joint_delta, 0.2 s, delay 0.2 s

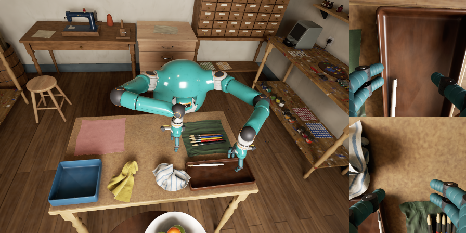R joints 128 62 -84 111 -77 84 76, 477 -105 98, 6 0 -100, -100 1 -6, 68, tips 0 -43 145, 12 42 147, -12 42 147. L joints 114 60 -75 78 -83 92 44, 607 204 70, 0 -1 -100, 100 0 0, 72, tips 0 44 144, 12 -44 146, -12 -44 146. Torso joints 371. Base. Camera 1189 -264 1000, -71 14 -69, 13 99 7

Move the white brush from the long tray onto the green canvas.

R500500500500500500500501t500500500i500500500m500500500 L494486497467491492478507t500504501i500497501m500498500
